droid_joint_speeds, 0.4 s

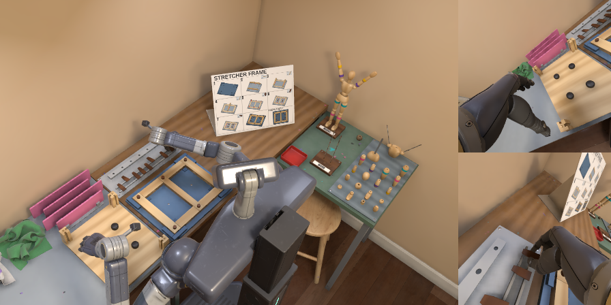R joints 20 68 -66 55 21 -105 114, 633 -278 27, 14 0 -99, 1 -100 0, 3, tips 15 34 124, 17 60 125, 7 44 65, -10 41 57, -22 41 52. L joints -99 -66 140 129 76 -112 27, 348 321 203, 0 0 -100, -100 0 0, 96, tips 15 12 123, 21 -106 124, 4 -106 125, -13 -107 122, -28 -104 102. Torso joints 501. Base. Camera -335 659 1571, 37 -54 -76, -76 -64 9

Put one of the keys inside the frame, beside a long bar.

[0.64, -0.07, -0.27, 1.07, 0.18, 0.23, -0.91, 1.00, 0.000, 0.000, 0.000, 0.000, 0.000, 0.000, 0.000, 0.003, -0.004, 0.000, 0.000, 0.000, 0.000, 0.000, 0.000, 0.00, 0.00, 0.00, 0.00, 0.00, 0.00, 0.00, 0.00, 0.000, 0.000, 0.000, 0.000, 0.000, 0.000, 0.000, 0.000, 0.000, 0.000, 0.000, 0.000, 0.000, 0.000, 0.000, 0.001, 0.000, 0.000, 0.000]
